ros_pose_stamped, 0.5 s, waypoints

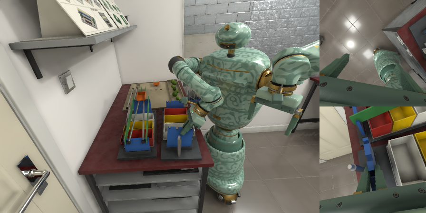R 534 60 129, 45 -34 -82, -63 -77 -2, 12. L 384 331 249, 1 0 -100, 0 -100 0, 110. Base. Camera 936 457 592, -50 -71 -50, -80 60 -6
right_pose: {position: {x: 0.5340, y: 0.0602, z: 0.1285}, orientation: {x: 0.899, y: -0.324, z: 0.282, w: 0.090}}
right_gripper: {position: 0.0117}
left_pose: {position: {x: 0.3844, y: 0.3311, z: 0.2492}, orientation: {x: 1.000, y: 0.000, z: 0.004, w: 0.000}}
left_gripper: {position: 0.1100}
base: {forward: 0.0000, left: 0.0000, turn_left: 0.000}

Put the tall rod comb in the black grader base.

right_pose: {position: {x: 0.5380, y: 0.0589, z: 0.1221}, orientation: {x: 0.907, y: -0.324, z: 0.255, w: 0.089}}
right_gripper: {position: 0.0004}
left_pose: {position: {x: 0.3837, y: 0.3314, z: 0.2494}, orientation: {x: 1.000, y: 0.000, z: 0.004, w: 0.001}}
base: {forward: 0.0001, left: 0.0002, turn_left: 0.000}
